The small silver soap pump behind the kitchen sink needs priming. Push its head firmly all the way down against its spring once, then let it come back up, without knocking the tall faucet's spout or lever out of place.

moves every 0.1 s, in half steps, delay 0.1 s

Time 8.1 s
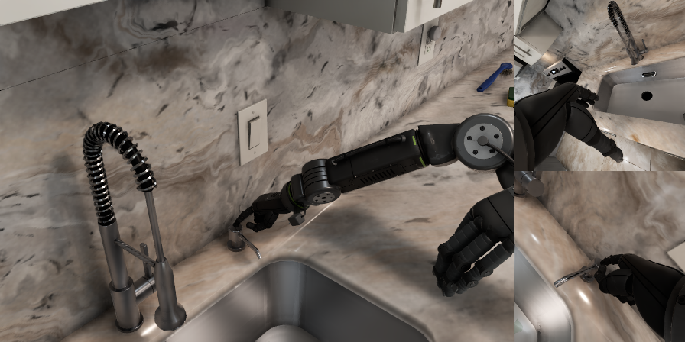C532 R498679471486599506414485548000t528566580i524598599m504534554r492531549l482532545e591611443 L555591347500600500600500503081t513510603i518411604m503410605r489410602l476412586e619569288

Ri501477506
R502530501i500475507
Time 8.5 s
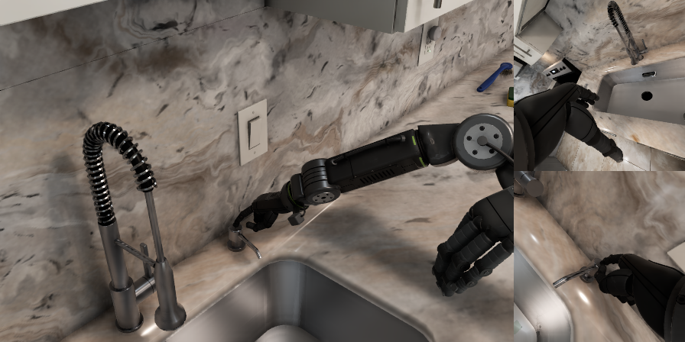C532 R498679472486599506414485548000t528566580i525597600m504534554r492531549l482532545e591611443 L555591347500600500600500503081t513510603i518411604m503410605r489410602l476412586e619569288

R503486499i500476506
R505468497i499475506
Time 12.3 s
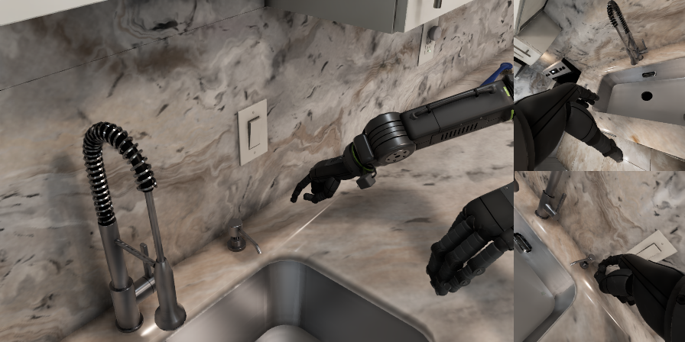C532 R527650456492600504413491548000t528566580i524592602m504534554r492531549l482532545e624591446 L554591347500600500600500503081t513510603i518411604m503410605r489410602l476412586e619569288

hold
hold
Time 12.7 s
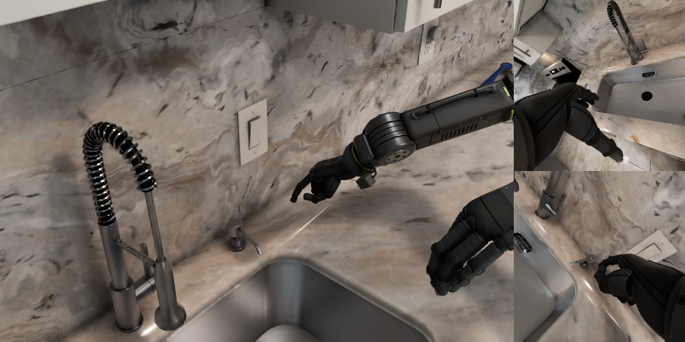C532 R527650456492600504413491548000t528566580i524592602m504534554r492531549l482532545e624591446 L554591347500600500600500503081t513510603i518411604m503410605r489410602l476412586e619569288

hold
hold
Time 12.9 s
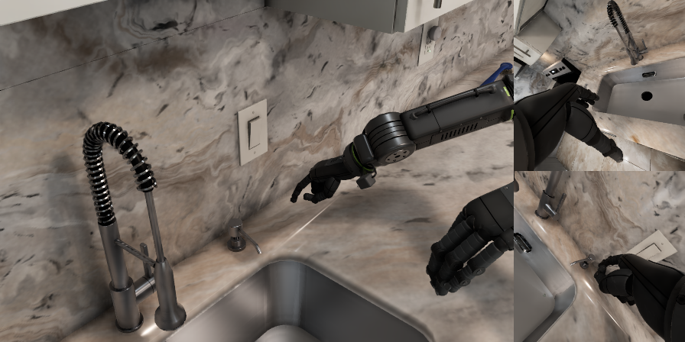C532 R527650456492600504413491548000t528566580i524592602m504534554r492531549l482532545e624591446 L554591347500600500600500503081t513510603i518411604m503410605r489410602l476412586e619569288

hold
hold
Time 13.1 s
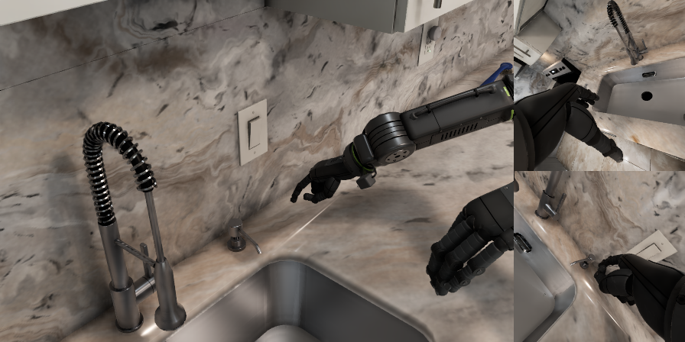C532 R527650456492600504413491548000t528566580i524592602m504534554r492531549l482532545e624591446 L554591347500600500600500503081t513510603i518411604m503410605r489410602l476412586e619569288

done
